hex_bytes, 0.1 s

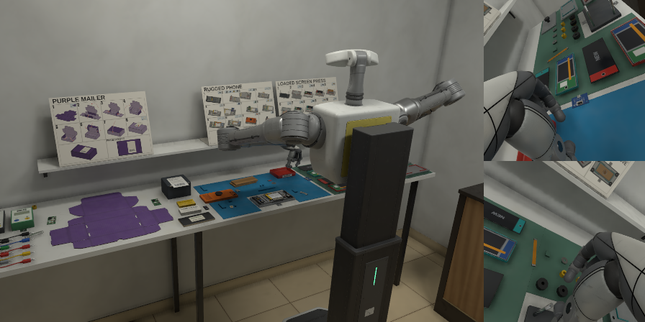R 659 743 2118, 0 100 0, -22 0 98, 17, tips 16 28 122, 18 74 123, 7 47 81, -10 43 72. L 288 801 2037, -1 100 -1, -72 -1 -69, 16, tips 16 -28 122, 18 -73 124, 7 -47 80, -11 -43 71. Base. Camera 896, 1 35 93, 100 -2 0

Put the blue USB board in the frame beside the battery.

800800800800800800D6C80080080080080080080080080080080080080F6DF8537F57FE8C7D80800800800800800800800800800800800800800800800
